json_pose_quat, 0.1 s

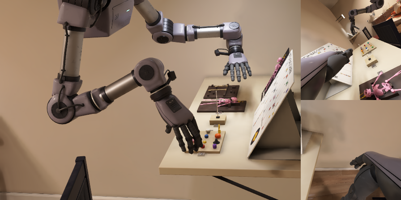R 326 -305 162, -8 23 -97, 84 -50 -19, 96, tips 15 -12 123, 26 105 124, 5 106 125, -16 106 122, -40 102 103. L 411 388 107, 6 -34 -94, -16 93 -34, 22, tips 57 -101 77, 29 -134 106, 5 -141 112, -20 -140 102, -43 -117 91. Base. Camera 628 -1578 724, -28 91 -32, 96 26 -11
{"right": {"position": [0.326, -0.305, 0.162], "rotation": [0.121, -0.867, -0.483, -0.019], "gripper": 0.096, "thumb": [0.015, -0.012, 0.123], "index": [0.026, 0.105, 0.124], "middle": [0.005, 0.106, 0.125], "ring": [-0.016, 0.106, 0.122], "little": [-0.040, 0.102, 0.103]}, "left": {"position": [0.411, 0.388, 0.107], "rotation": [0.016, -0.084, 0.981, -0.172], "gripper": 0.022, "thumb": [0.057, -0.101, 0.077], "index": [0.029, -0.134, 0.106], "middle": [0.005, -0.141, 0.112], "ring": [-0.020, -0.140, 0.102], "little": [-0.043, -0.117, 0.091]}, "base": [0.000, 0.000, 0.000]}

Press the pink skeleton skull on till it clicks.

{"left": {"gripper": 0.000, "thumb": [0.041, -0.066, 0.088], "index": [0.021, -0.059, 0.127], "middle": [0.005, -0.051, 0.096], "ring": [-0.012, -0.055, 0.101], "little": [-0.031, -0.061, 0.095]}}
